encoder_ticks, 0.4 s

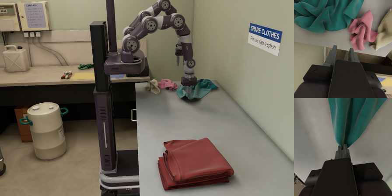R joints -5 47 26 94 1 13 -93, 433 -158 877, 0 0 -100, 99 11 0, 4. L joints 8 44 2 107 0 27 -98, 457 243 981, -1 0 -100, -100 -1 1, 40. Torso joints 813. Base. Camera 59 -1765 1534, 6 92 -38, 100 -7 -2
1996,2584,2341,3121,2062,2193,989,4,2137,2552,2076,3267,2052,2352,935,40,813,0,0,2048

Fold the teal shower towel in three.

2081,2566,2338,3224,2059,2114,1012,0,2137,2545,2089,3259,2051,2352,936,40,813,0,0,2048
